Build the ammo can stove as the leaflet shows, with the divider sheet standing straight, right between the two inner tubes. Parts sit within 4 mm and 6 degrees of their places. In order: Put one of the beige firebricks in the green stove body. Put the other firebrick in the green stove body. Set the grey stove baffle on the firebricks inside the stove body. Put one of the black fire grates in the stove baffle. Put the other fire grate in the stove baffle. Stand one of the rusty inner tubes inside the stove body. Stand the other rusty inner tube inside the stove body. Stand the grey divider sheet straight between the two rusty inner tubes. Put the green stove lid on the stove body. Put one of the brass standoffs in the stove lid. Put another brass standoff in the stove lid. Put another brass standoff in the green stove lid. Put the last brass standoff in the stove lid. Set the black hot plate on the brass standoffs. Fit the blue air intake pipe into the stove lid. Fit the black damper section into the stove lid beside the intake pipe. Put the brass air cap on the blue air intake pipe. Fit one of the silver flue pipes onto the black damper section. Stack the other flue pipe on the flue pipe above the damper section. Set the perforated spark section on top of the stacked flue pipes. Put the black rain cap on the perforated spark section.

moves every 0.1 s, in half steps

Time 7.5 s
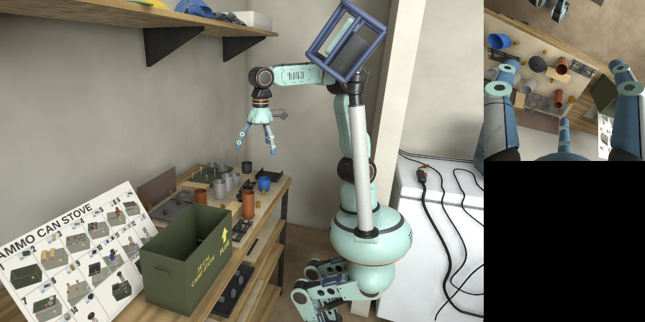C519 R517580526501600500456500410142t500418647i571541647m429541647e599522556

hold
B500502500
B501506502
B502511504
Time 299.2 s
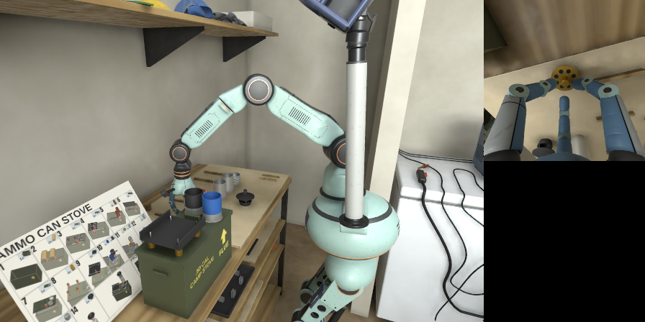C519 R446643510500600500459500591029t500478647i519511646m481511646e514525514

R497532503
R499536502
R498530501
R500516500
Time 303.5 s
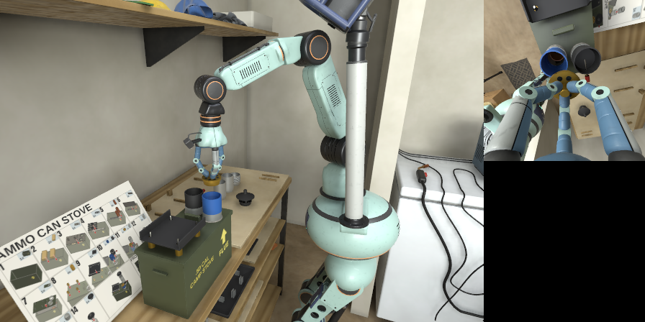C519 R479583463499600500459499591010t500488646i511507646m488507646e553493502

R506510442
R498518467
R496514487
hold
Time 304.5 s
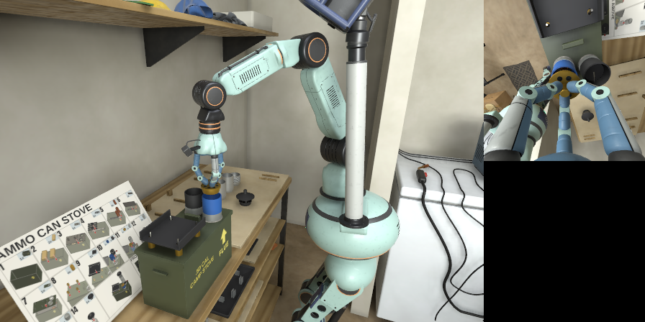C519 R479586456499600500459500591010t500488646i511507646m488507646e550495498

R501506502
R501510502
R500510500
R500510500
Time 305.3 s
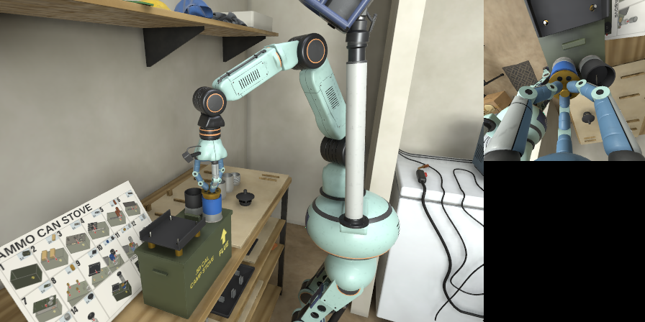C519 R479591457499600500459500591010t500488646i511507646m488507646e549496498

R500510500
R500510500
R500510500
R500510500
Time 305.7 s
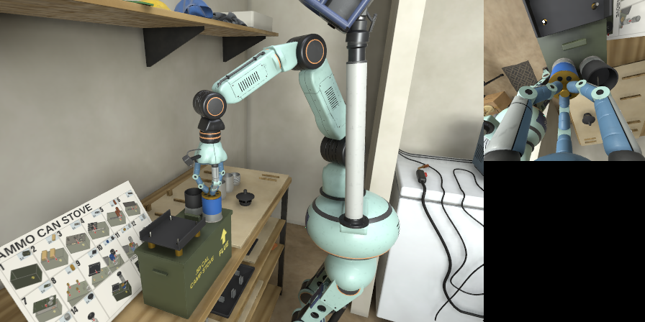C519 R479593457499600500459500591010t500488646i511507646m488507646e549496497

R500510500
R500508500
R500500500
hold
R500500500
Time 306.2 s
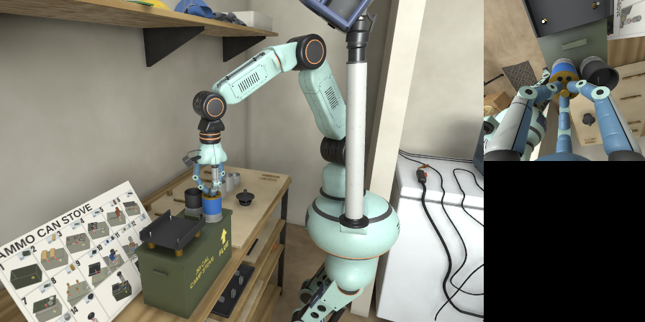C519 R479594457500600500459500591010t500488646i511507646m488507646e548497497

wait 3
Rt500509495i489494493m512492493
Rt500501500i499499500m501499500
Rt500498500i502501500m498501500
Rt500496500i503502500m497502500
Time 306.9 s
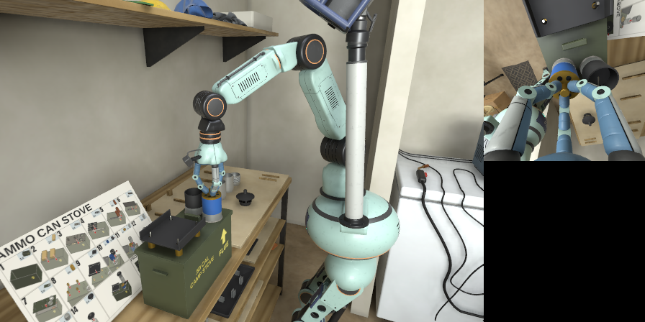C519 R479593457499600500459500591014t500486647i513508646m486508647e549496497

Rt500492499i506503499m494503499
Rt500492500i506503500m494503500
Rt500495500i504502500m497502500
Ri502501501
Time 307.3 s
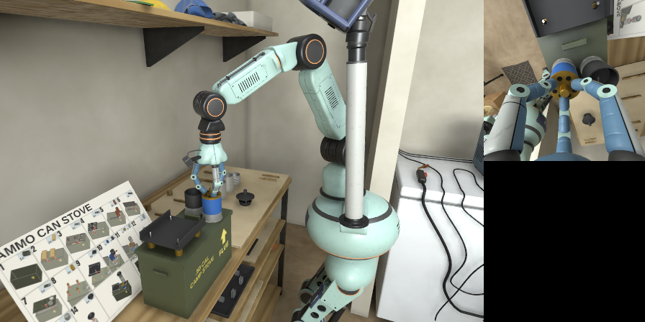C519 R479594457499600500459500591026t500479646i518511646m481511646e549496497

R500494500
R500480500
R500470500
R502464499
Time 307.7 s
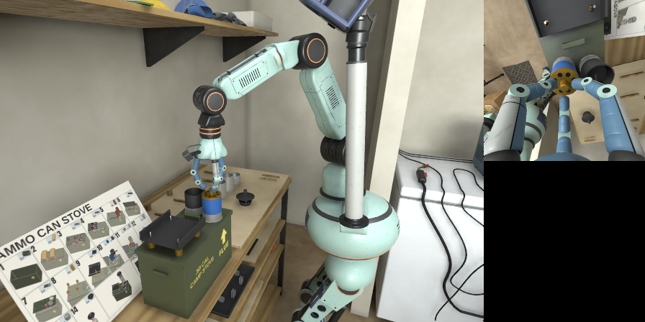C519 R479589457499600500459500591027t500479646i519511647m482511646e550496498

R502470499
R500484500
hold
hold
hold
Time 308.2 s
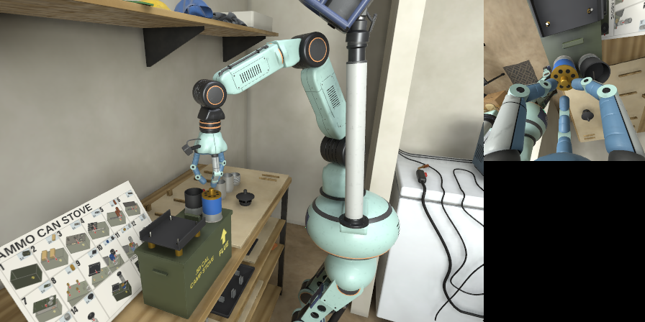C519 R479586457499600500459500591027t500479646i519511647m482511646e551495499

hold
R501492516t500489500i510505500m490505500
R502488535t500477500i520511500m480511500
R502498562t500477500i521512500m479512500
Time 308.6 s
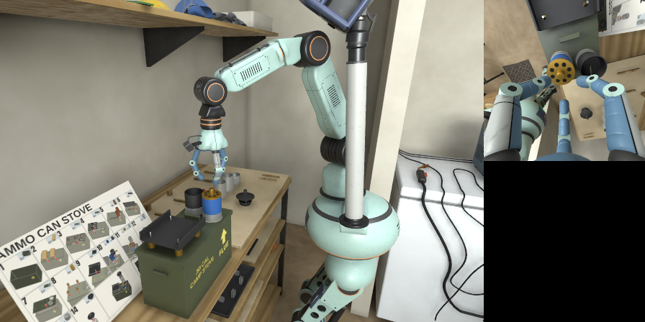C519 R479584462499600500459500591055t500463647i530517647m470517647e552494500

R502512583t500485500
R502524596m493504500
R502530598
R503534599
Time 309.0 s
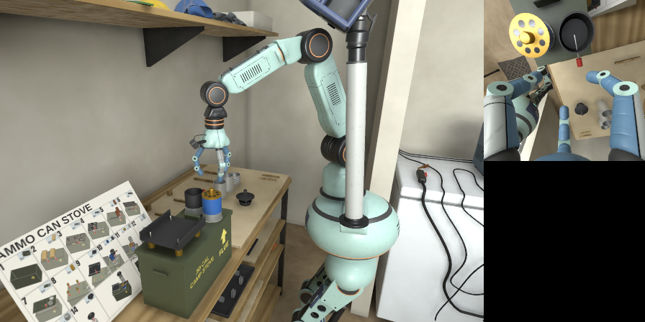C519 R480590482499600499459501591077t500453647i541523647m460523647e556492508

R503536601
R503538599
R502536598
R502536598
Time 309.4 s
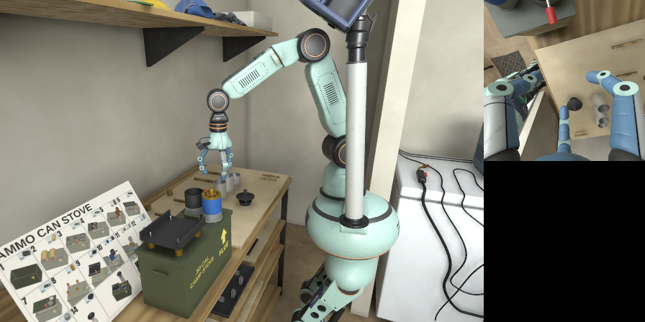C519 R480598505499600499459501591078t500453647i541523647m460523647e556491514

R502538598
R502538598504502501500
R504538597
R504538597502500499500
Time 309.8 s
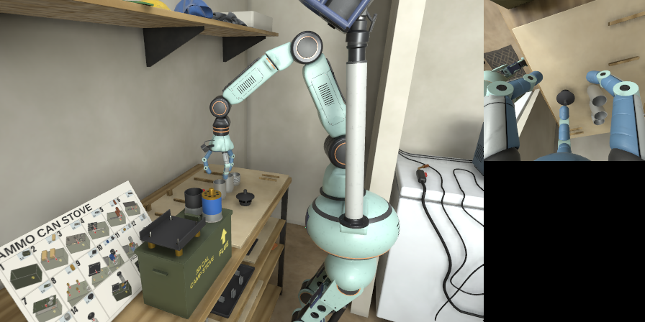C519 R481606526499600500460500592078t500453647i541523647m460523647e553493519

R503538599
R501538600
R503538599
R502536598
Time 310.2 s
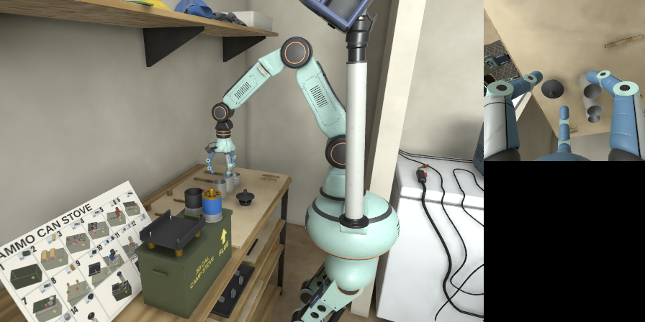C519 R482615548500600499460500592078t500453647i541523647m460523647e548496527

R502536598
R502538598
R502538598
R503538599
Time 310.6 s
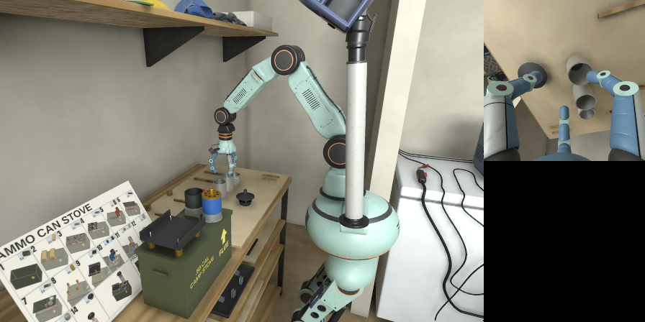C519 R482623570499600499460500592078t500453647i541523647m460523647e542502538

R504536597
R504534589
R503530580
R502524562
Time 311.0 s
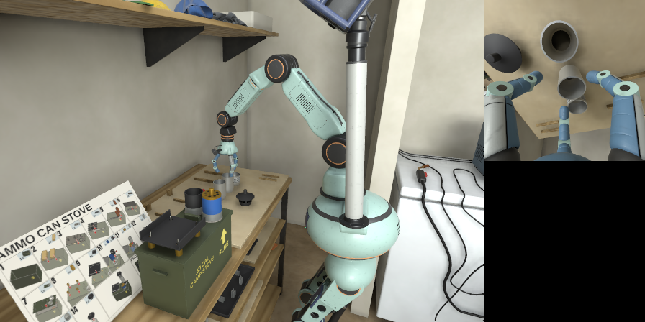C519 R483630588499600499460500592078t500453647i541523647m459523647e538510549

R501516539502500499500
R499508519
R499502504
hold
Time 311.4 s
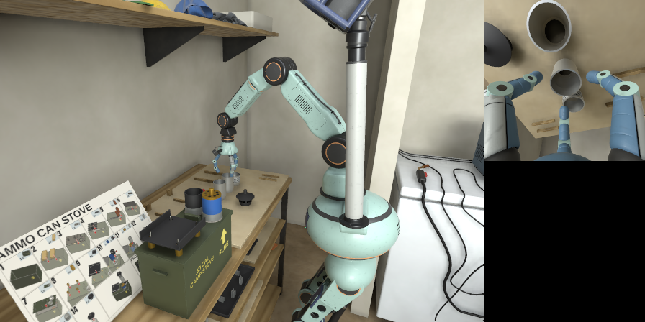C519 R483632592500600500460500592078t500453647i541523647m459523647e536513552

hold
hold
R496510501
R495522504
R495530504
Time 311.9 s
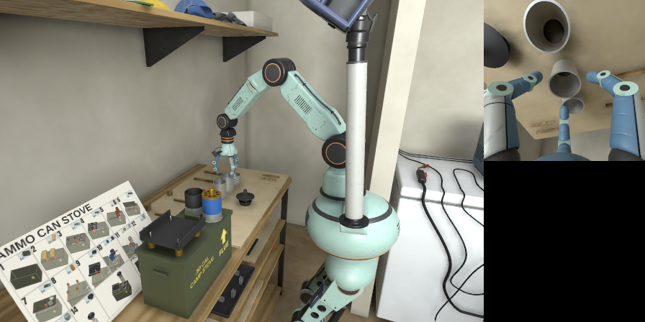C519 R483634593500600500460500592078t500453647i541523647m459523647e535514553

R498532501
R500528500
R500520500
R500510500
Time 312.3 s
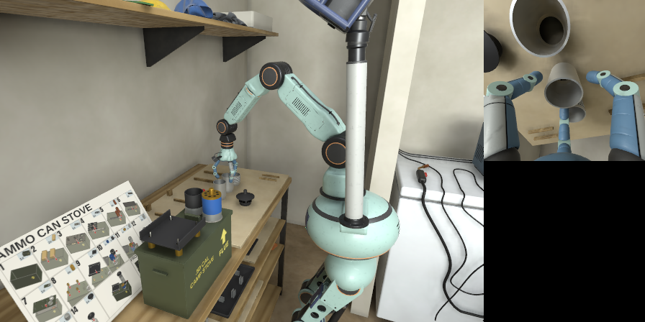C519 R482640593500600500460500592078t500453647i541523647m459523647e533517554

hold
hold
R500500500t500505500i496498500m504498500
hold
Rt500505500i496498500m504498500
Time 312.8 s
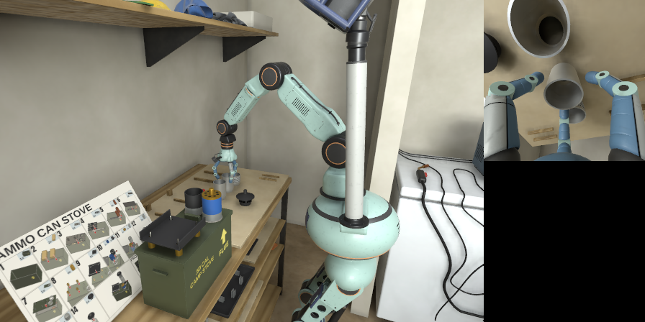C519 R482640593500600500460500592072t500457647i539522647m462522647e533517554

Rt500505500i496497500m504497500
Rt500505500i496497500m504497500
Rt500505500i496497500m504497500
Rt500505500i495498500m505498500
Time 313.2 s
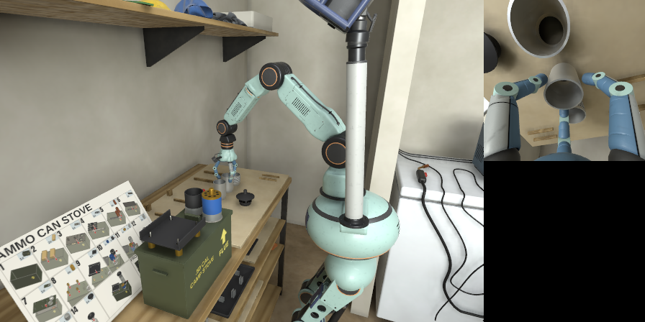C519 R482640593500600500460500592061t500462647i534519647m466519647e533517554

Rt500501500i495498500m505498500
Ri495498500m505498500
Ri495497500m500500499
Rt500507498i493496498m507496498
Rt500513496i486492495m515492495
Rt500518494i480489491m521488492
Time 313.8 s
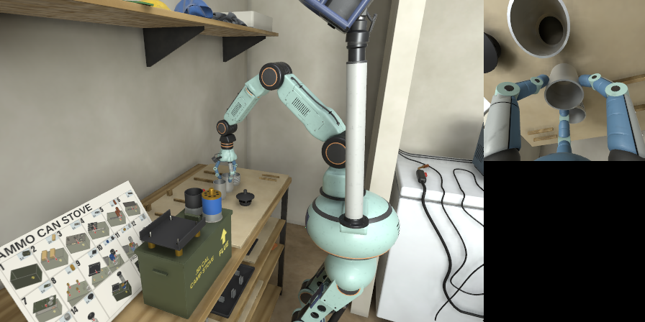C519 R482640593500600500460500592054t500465646i529517647m469518646e533517554

Rt500516495i481489492
hold
hold
R502480499
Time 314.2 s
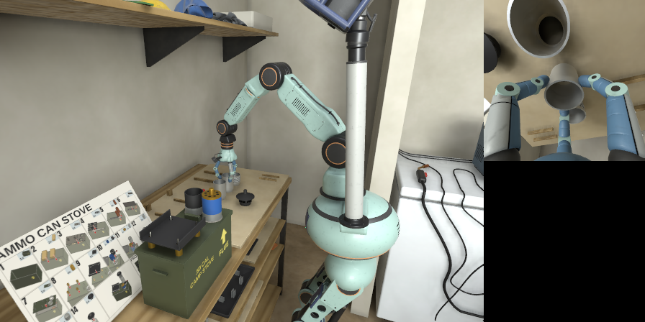C519 R482640593500600500460500592052t500466646i529516646m470518646e533517554

R505458496
R514436485
R523420472
R523410460
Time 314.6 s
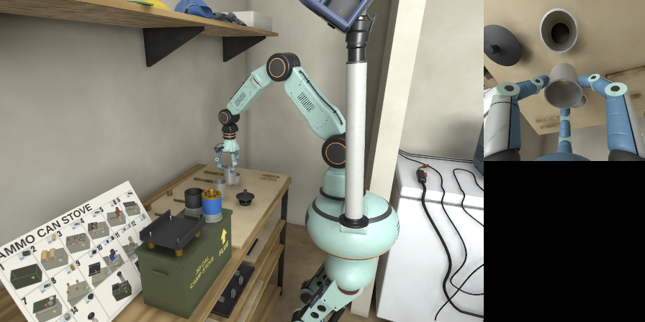C519 R486625589499600500460499592052t500465646i528516646m470519646e539509549

R518412449i483491493m519486492
R512418436
R505426427t500516495m518485492
R498434417
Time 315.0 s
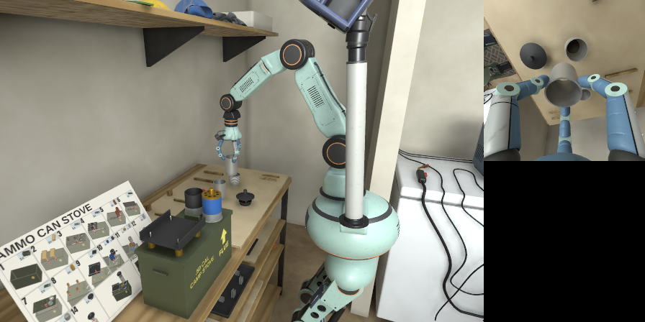C519 R488608574499600501460499592052t500465646i527516646m470519646e550498537

R492444412
R487452408
R484458405i484492494m518485492
R481464401
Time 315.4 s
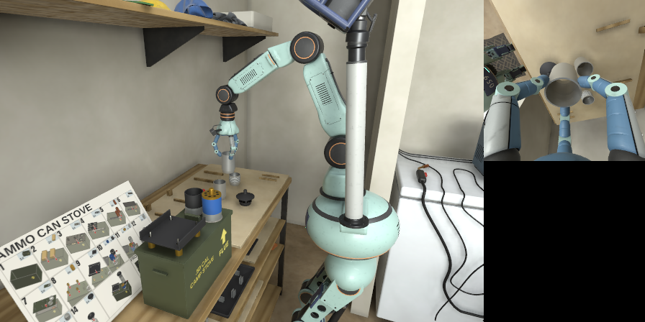C519 R485597553500600501460499592052t500465646i527516646m470519646e556492528

R479468402
R476470401
R476470401499502502500
R476470401m518484492
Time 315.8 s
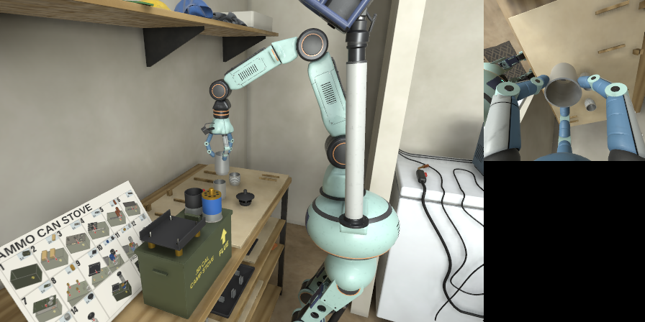C519 R480591532499600501461498592052t500465646i527516646m469519646e559491521

R476470401
R477470403
R476470401
R476470399
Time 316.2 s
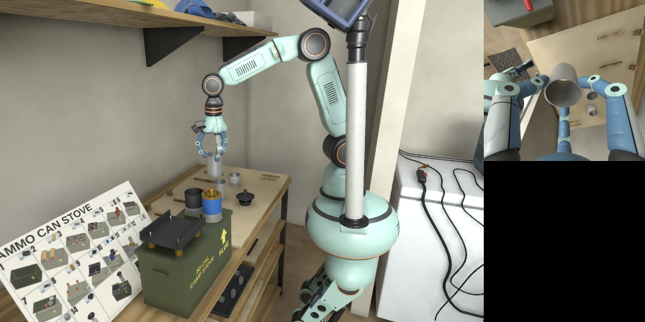C519 R475584510499600501461498592052t500465646i527516646m469518646e558491516

R478472400
R479472402
R477472403
R474476401
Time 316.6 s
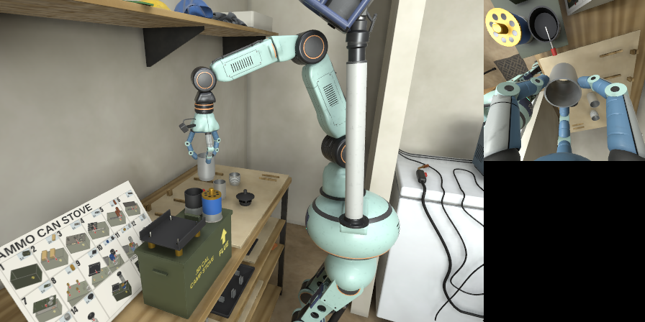C519 R470578488499600501460498592052t500465646i527516646m469518646e553493510

R474478399
R474486406
R476494420
R479506444i486491495m518483492
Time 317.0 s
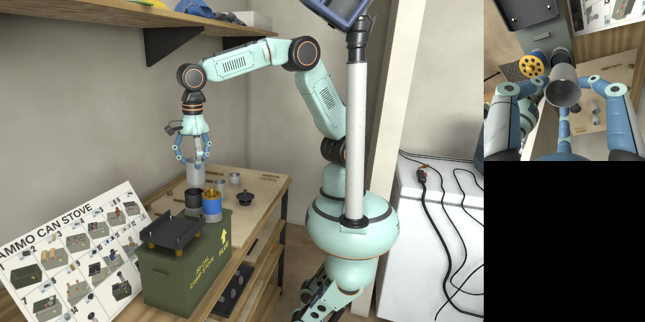C519 R464576469499600501460498592052t500465646i527516646m469518646e545498502

R484514467
R492510488
R498504499
hold
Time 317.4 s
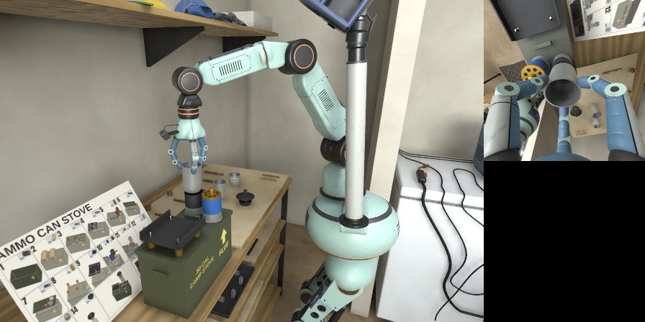C519 R463578466499600501460499592052t500465646i526516646m469517646e542500499

hold
R500498500
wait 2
R500500500
R501504502499500496500i487492496m519484492
R502508501
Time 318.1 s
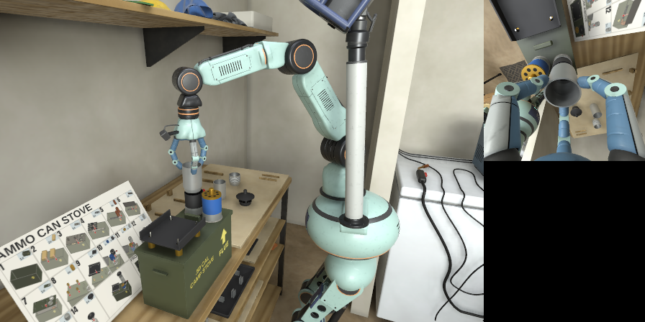C519 R463578466500600500460500592052t500465646i526516646m469517646e542500499

R500510500
R500510500
R500512500
R500510500
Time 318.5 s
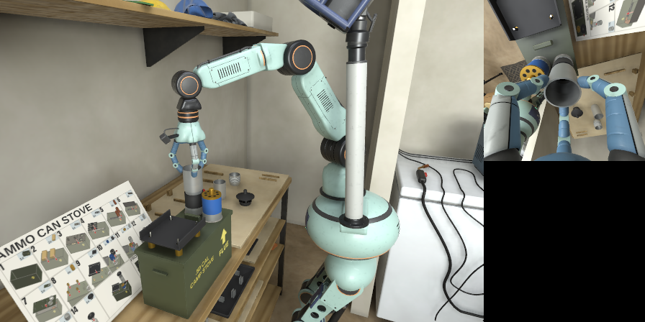C519 R463581466501600500460500592052t500465646i526516646m469517646e541500499

R500510500t499517495i488491495
R500510500
R500510500
R500508500
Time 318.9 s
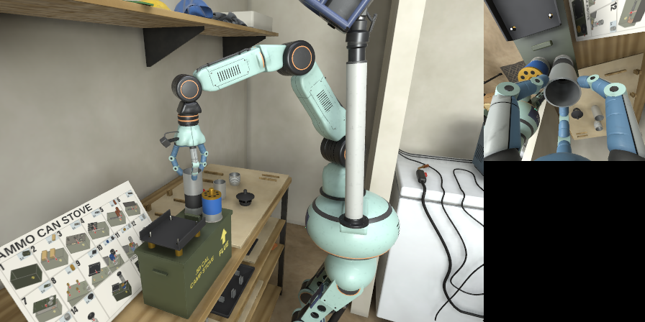C519 R463583466501600500460500592052t500465646i527516646m469517646e541501499

hold
R500498500
Rt499517495i489492496
R500500500
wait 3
Rt500509498i494496498m510492497
Rt500499500i499500500m501500500
Rt500498500i502501500m498501500
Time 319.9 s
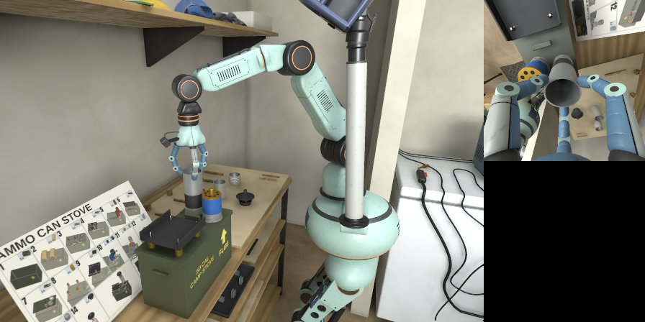C519 R463583466501600500460500592053t500464647i527516646m468518647e541501499

Rt500496500i503502500m496501500
Rt500494500i509505500m494503500
Rt500494500
Rt500497500m498502500
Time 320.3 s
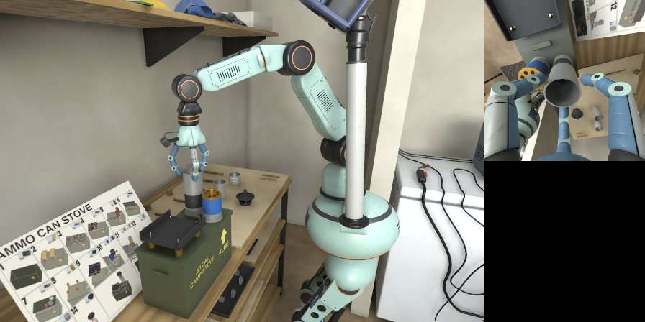C519 R463583466501600500460500592067t500458647i534520646m463521647e541501499

hold
R500494500t500501500
R500480500
R500468500
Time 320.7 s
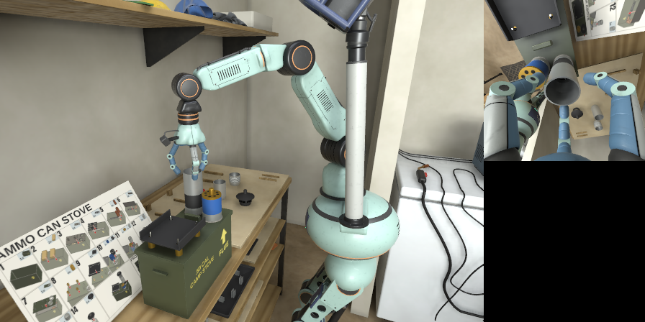C519 R463581466501600500460500592069t500457647i536521646m463521647e541500499

R502464499
R500472500
R500486500
hold
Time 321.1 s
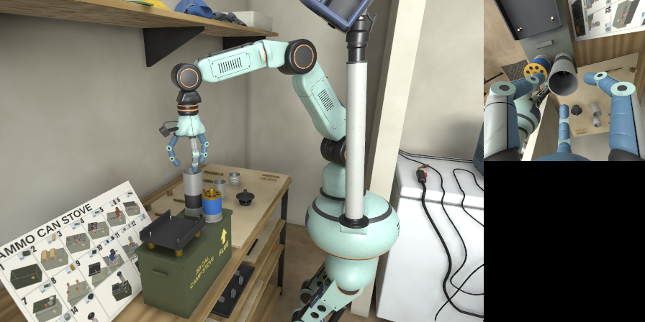C519 R463576466501600500460500592069t500458647i536521646m463521647e542500499

hold
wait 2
R507482508t500495500i504502500m497502500
R516470520
R521480550t500496500m497502500
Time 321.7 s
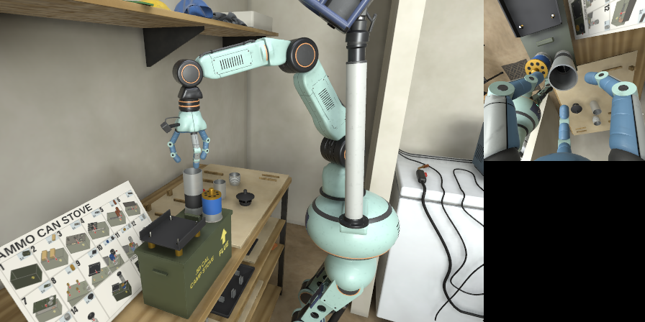C519 R464572468500600500460500592075t500454647i539523646m461523647e544498501

R524502579
R518524595
R515542598
R510554595
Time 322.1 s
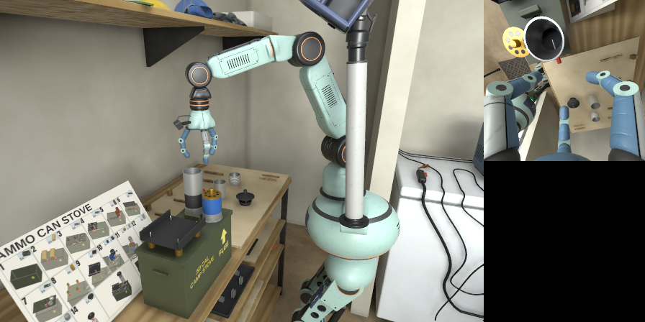C519 R469577487500600500460500592077t500453647i540523646m460523647e551494509

R507556592
R507560592
R507560592
R506558590
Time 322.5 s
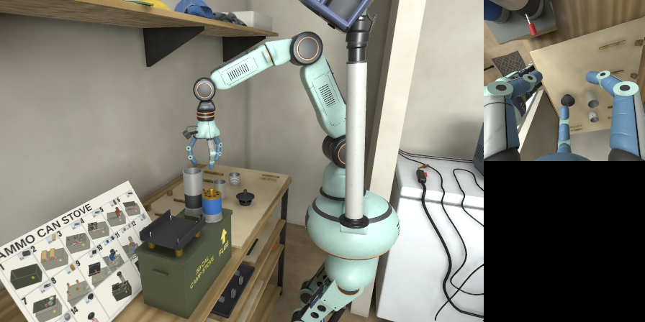C519 R470590507501600499461501592077t500453647i540523646m460523647e551494515

R505560593500498500500
R504560591
R506560590
R506560590
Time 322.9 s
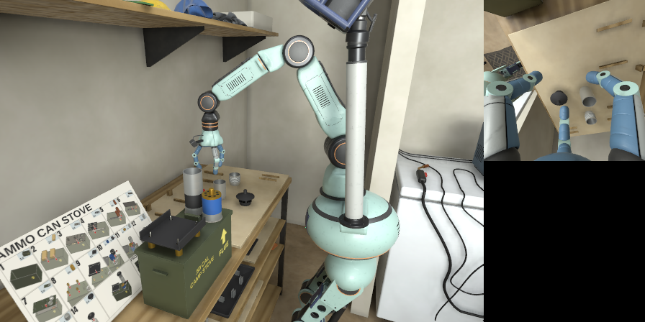C519 R472603528501600499460501592077t500453647i540523646m460523647e546496521

R506560590
R507560592
R504558591
R504560591502500501500
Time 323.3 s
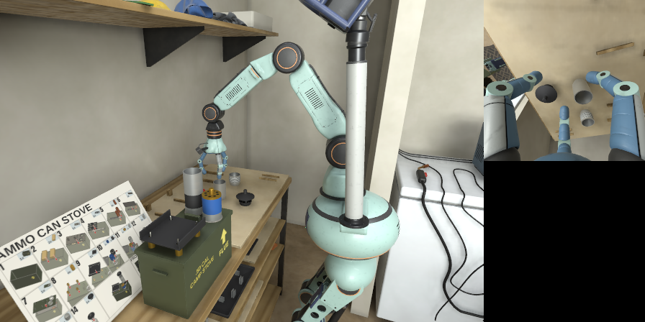C519 R473616548501600499460502592077t500453647i540523646m460523647e540501529

R506560590
R507556586
R507550577
R503538558
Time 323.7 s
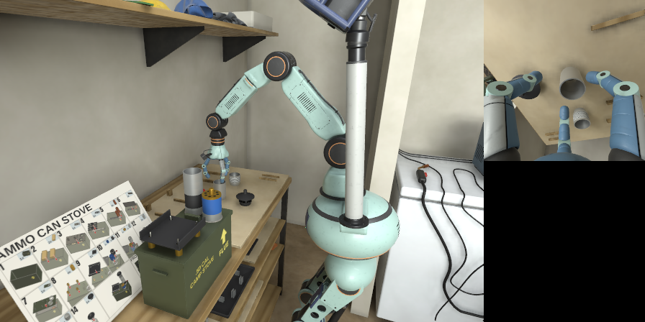C519 R474628566500600499460501592077t500453647i540523646m460523647e534508539

R503526539
R501512518
hold
hold
